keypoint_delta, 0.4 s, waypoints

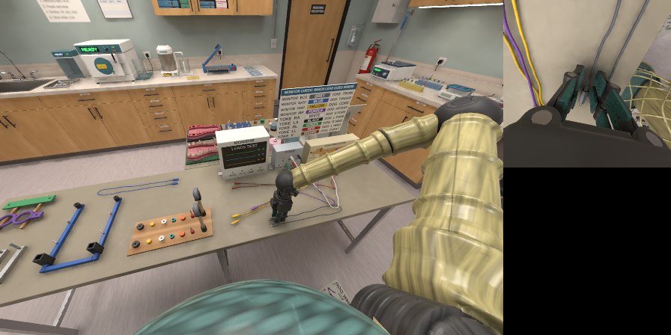R 127 696 433, -3 100 0, 24 0 -97, 21. Base. Head -16 42. Camera 1514, 0 67 74, 100 0 0

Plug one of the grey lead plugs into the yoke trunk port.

R500504500503501491498501510 B500500500 E501500
